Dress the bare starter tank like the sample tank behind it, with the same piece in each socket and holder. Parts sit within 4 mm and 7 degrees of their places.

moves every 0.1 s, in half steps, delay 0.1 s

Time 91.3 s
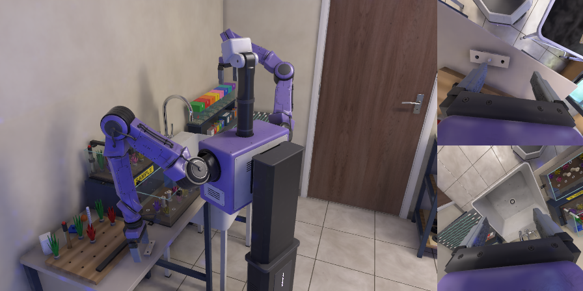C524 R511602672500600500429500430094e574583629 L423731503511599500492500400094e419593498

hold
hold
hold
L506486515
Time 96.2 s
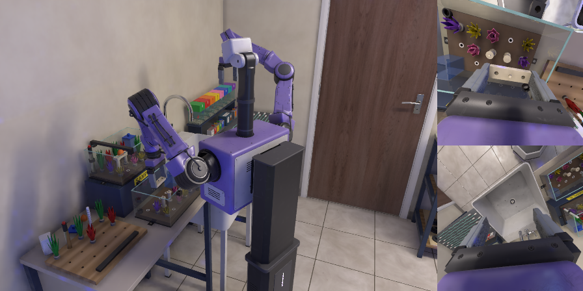C524 R511602672500600500429500430094e574583629 L430700583510599495464499407083e434587526

L521582524e497550555
L510554507
L503528500500502500500
hold
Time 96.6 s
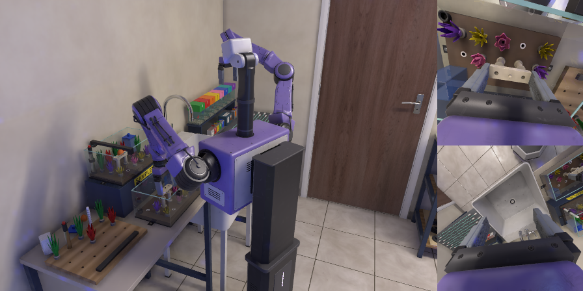C524 R511602672500600500429500430094e573583629 L434714589510599496460500408083e434596537

hold
hold
hold
L500504500
L502508499
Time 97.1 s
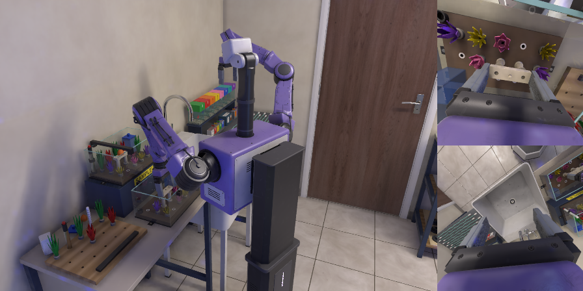C524 R511602672500600500429500430094e573583629 L434715589510599495460500408083e433597538

L502512499
L502514499
L500514500
L500514500
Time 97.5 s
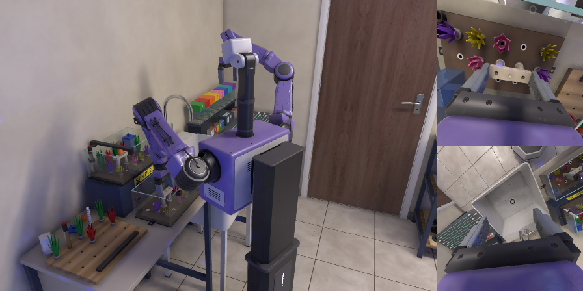C524 R511602672500600500429500430094e573583629 L435717589510599495460500408083e433597538

L500510500501500502500
hold
hold
hold
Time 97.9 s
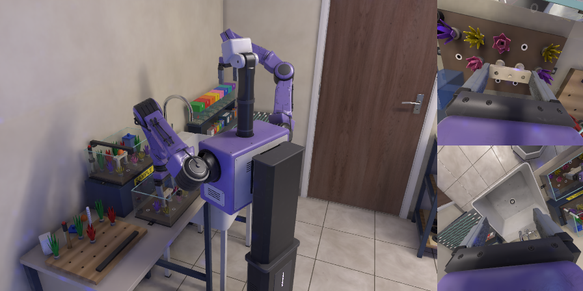C524 R511602672500600500429500430094e573583629 L435719589509599496460500408083e434598539

hold
L499500498500500500510
L499500498500500500507
hold
L500500500
hold
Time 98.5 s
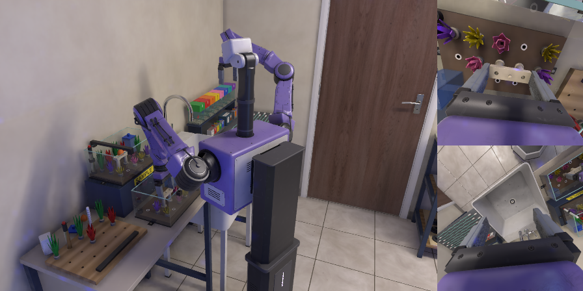C524 R511602672500600500429500430094e573583629 L434719589509599496460500408090e434598539

hold
L500496500
L499470498
L498440497
L489408486501498502500
